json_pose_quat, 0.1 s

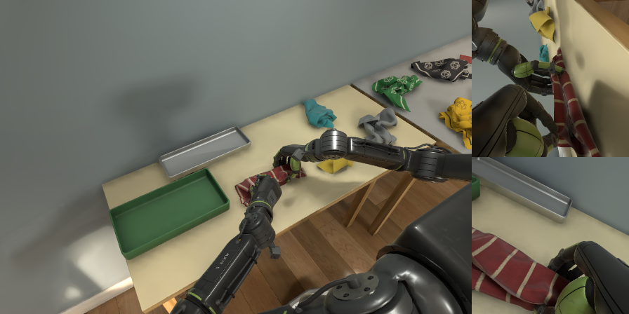R 489 -22 800, -1 26 -97, 100 0 -1, 40, tips 16 21 124, 21 77 125, 4 75 125, -12 72 122, -27 72 109. L 460 104 836, 83 0 -56, -9 99 -14, 0, tips 12 -42 122, 17 -53 124, 7 -45 63, -10 -43 56, -22 -41 51. Base. Camera 53 390 1515, 59 -32 -74, -50 -87 -2
{"right": {"position": [0.489, -0.022, 0.800], "rotation": [0.094, -0.702, -0.700, -0.090], "gripper": 0.040, "thumb": [0.016, 0.021, 0.124], "index": [0.021, 0.077, 0.125], "middle": [0.004, 0.075, 0.125], "ring": [-0.012, 0.072, 0.122], "little": [-0.027, 0.072, 0.109]}, "left": {"position": [0.460, 0.104, 0.836], "rotation": [0.468, -0.074, 0.880, -0.038], "gripper": 0.000, "thumb": [0.012, -0.042, 0.122], "index": [0.017, -0.053, 0.124], "middle": [0.007, -0.045, 0.063], "ring": [-0.010, -0.043, 0.056], "little": [-0.022, -0.041, 0.051]}, "base": [0.000, 0.000, 0.000]}

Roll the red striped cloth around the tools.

{"right": {"position": [0.488, -0.022, 0.800], "gripper": 0.025, "thumb": [0.016, 0.026, 0.124], "index": [0.021, 0.072, 0.125], "middle": [0.004, 0.074, 0.124], "ring": [-0.012, 0.071, 0.121]}, "left": {"thumb": [0.018, -0.062, 0.113], "index": [0.021, -0.032, 0.113], "middle": [0.006, -0.044, 0.063], "ring": [-0.010, -0.044, 0.055], "little": [-0.021, -0.041, 0.051]}}
